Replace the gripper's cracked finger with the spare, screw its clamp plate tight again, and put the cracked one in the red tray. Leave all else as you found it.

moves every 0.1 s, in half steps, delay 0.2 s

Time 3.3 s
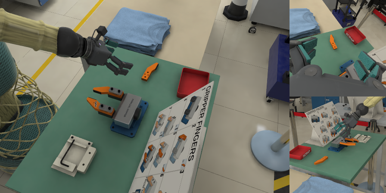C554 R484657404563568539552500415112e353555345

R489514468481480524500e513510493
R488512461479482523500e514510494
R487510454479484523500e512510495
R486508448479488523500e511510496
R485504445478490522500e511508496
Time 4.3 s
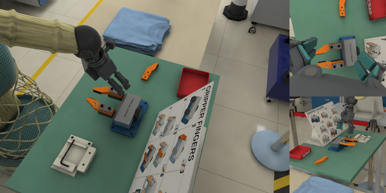C554 R477661379518596520572500431112e359561341

R488492452483498516500e509504500
R490492457484500514500e508506502
R491494464486500511500e506506501
R493492470488500510500e506504501
R495492475491502509500e505502503
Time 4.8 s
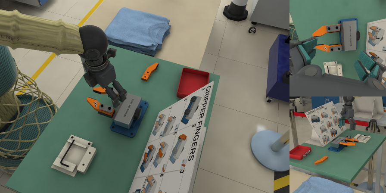C554 R474659367505600506573500432112e361562340

R495496482493502505500e505502503
R497498487494500504500e502502501
R499496493
hold
hold
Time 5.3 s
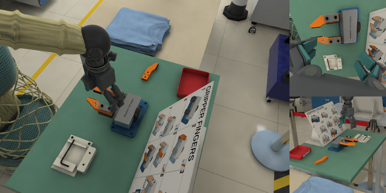C554 R473658362500600500573500431112e362563340

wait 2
R497508501500500500460
R497514501500500500460
R499518502500500500460
R500520500500500500460
R499522502500500500460
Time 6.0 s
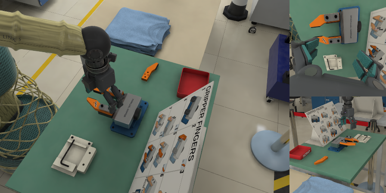C554 R473660362500600500573500431083e362563340

R497522501500500500460
R497522501500500500476
R499522502
R499522502e507508495
R499522502e507508495
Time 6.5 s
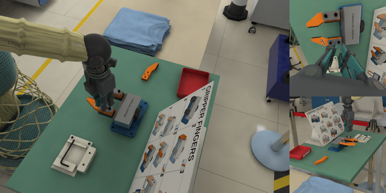C554 R472666362500600500573500431016e364564340

R498522499e508506497
R497522501e507506499
R499520502e507506499
R499518502e507506499
R500512500e504504500
